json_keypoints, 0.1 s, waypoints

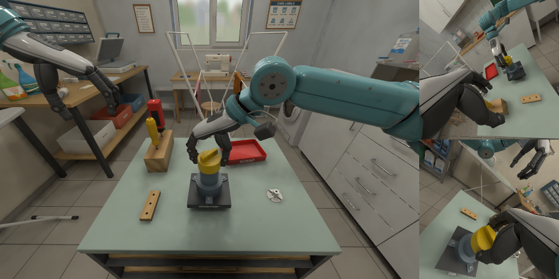R 477 0 1025, 0 0 -100, 29 96 0, 51, tips 14 13 124, 24 80 125, 5 79 125. L 492 253 1151, 0 0 -100, -42 91 0, 64, tips 15 -7 125, 24 -86 126, 6 -86 125. Base. Head 0 35. Camera 197 0 1283, 82 0 -57, 0 -100 0
{"right": {"points": [476.3, 0.8, 1144.6, 466.5, -33.8, 1024.7, 486.9, 34.4, 1024.5], "thumb": [13.7, 13.4, 124.4], "index": [24.1, 80.1, 125.4], "middle": [5.4, 79.1, 125.4]}, "left": {"points": [492.1, 252.9, 1271.5, 473.8, 290.9, 1151.6, 509.2, 215.1, 1151.4], "thumb": [15.2, -7.4, 124.5], "index": [23.7, -85.8, 125.5], "middle": [5.9, -86.4, 125.3]}, "base": [0.0, 0.0, 0.000], "head": [-0.001, 0.612]}

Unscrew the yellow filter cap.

{"right": {"points": [474.9, 1.6, 1145.2, 484.7, -24.9, 1025.2, 464.4, 27.5, 1025.1], "thumb": [19.7, 53.3, 112.5], "index": [22.1, 60.2, 122.2], "middle": [5.3, 58.1, 119.2]}, "left": {"points": [491.4, 253.6, 1271.9, 473.0, 291.1, 1151.9, 509.1, 215.3, 1152.0], "thumb": [15.4, -8.0, 124.5], "index": [23.8, -86.0, 125.5], "middle": [5.9, -86.6, 125.3]}, "head": [-0.003, 0.616]}
